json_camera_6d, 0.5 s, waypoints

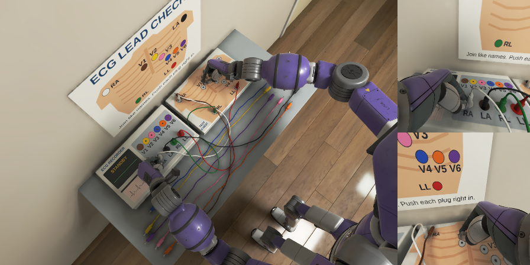R 23 -202 1074, -51 49 71, -45 -85 26, 0, tips 15 41 124, 18 53 126, 6 43 68, -10 42 60. L -152 100 1003, 19 -29 94, 95 31 -10, 0, tips 14 -40 124, 16 -55 125, 6 -43 72, -10 -41 64. Base. Camera 1054, -1 -29 -96
{"right": {"position": [0.023, -0.202, 1.074], "rotation": [-0.735, 0.188, -0.651, -0.450, -0.854, 0.261], "gripper": 0.000, "thumb": [0.015, 0.041, 0.124], "index": [0.018, 0.053, 0.126], "middle": [0.006, 0.043, 0.068], "ring": [-0.010, 0.042, 0.060]}, "left": {"position": [-0.152, 0.100, 1.003], "rotation": [0.264, -0.905, -0.333, 0.945, 0.311, -0.097], "gripper": 0.000, "thumb": [0.014, -0.040, 0.124], "index": [0.016, -0.055, 0.125], "middle": [0.006, -0.043, 0.072], "ring": [-0.010, -0.041, 0.064]}, "base": [0.000, 0.000, 0.000]}

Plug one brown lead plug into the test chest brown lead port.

{"right": {"position": [0.023, -0.202, 1.074], "rotation": [-0.735, 0.188, -0.651, -0.450, -0.854, 0.261], "gripper": 0.000, "thumb": [0.015, 0.045, 0.122], "index": [0.018, 0.050, 0.125], "middle": [0.006, 0.043, 0.069], "ring": [-0.010, 0.042, 0.060]}, "left": {"position": [-0.150, 0.093, 0.997], "rotation": [0.265, -0.907, -0.327, 0.945, 0.312, -0.099], "gripper": 0.007, "thumb": [0.015, -0.032, 0.124], "index": [0.015, -0.063, 0.125], "middle": [0.006, -0.044, 0.074], "ring": [-0.010, -0.040, 0.065]}, "base": [0.000, 0.000, 0.001]}
